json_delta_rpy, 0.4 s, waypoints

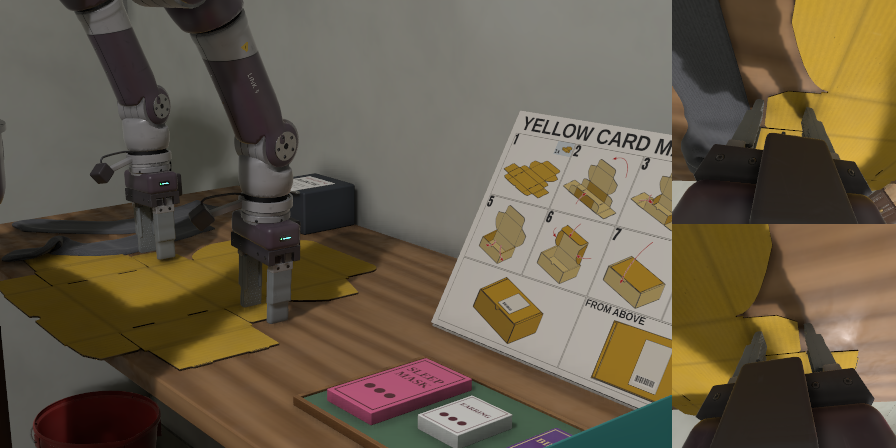R 505 -13 15, -1 7 -100, 1 -100 -7, 56. L 504 314 17, 0 -7 -100, 1 -100 7, 56. Base. Camera -161 -1139 475, 55 79 -26, 82 -57 -1

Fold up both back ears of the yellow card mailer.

{"right": {"position": {"x": -1.2, "y": 0.0, "z": -5.0}, "rotation": {"roll": 0.0, "pitch": -0.1, "yaw": 0.0}}, "left": {"position": {"x": -1.2, "y": -1.2, "z": -5.1}, "rotation": {"roll": 0.1, "pitch": -0.1, "yaw": 0.0}}, "base": {"forward": 0.0, "left": 0.1, "turn_left": 0.0}}
